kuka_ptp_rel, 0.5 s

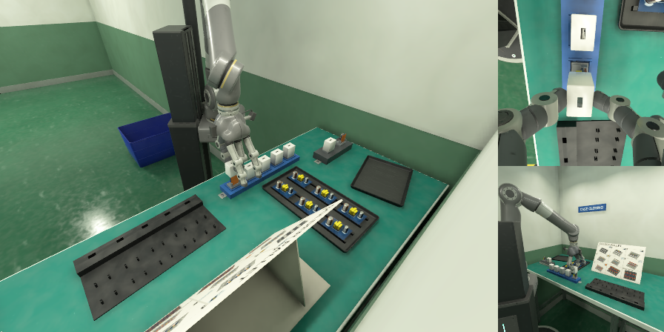R joints 59 1 -21 125 -15 62 -47, 134 -387 120, 2 -2 -100, 64 -77 3, 23, tips 0 -26 175, 30 95 176, 0 21 177, -30 99 175. Torso joints 621. Base. Camera 191 -987 564, 0 80 -61, 100 0 0

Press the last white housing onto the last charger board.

PTP_REL {A1 0.07, A2 3.07, A3 -0.19, A4 1.73, A5 2.90, A6 -5.18, A7 0.09}
GRIP(8.7)
